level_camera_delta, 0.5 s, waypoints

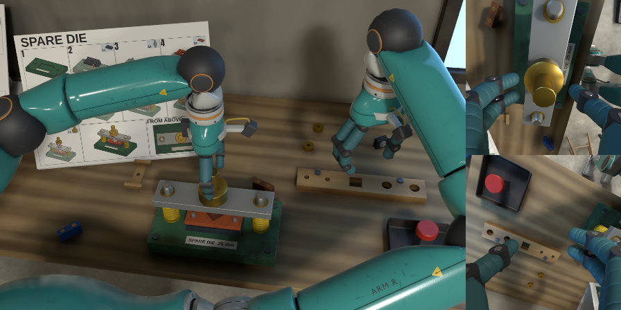R 209 617 611, 0 100 0, -95 0 -31, 59, tips 0 -39 146, 12 38 146, -12 37 146. L -60 682 636, 0 100 0, -8 0 -100, 59, tips 0 40 146, 12 -37 147, -12 -37 147. Base. Camera 844, -2 70 71, 100 3 0

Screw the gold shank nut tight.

R500500500500500500501t500499500i500500500m500500500 L443433497500500500541t500519500i500478500m500478500 B500500500
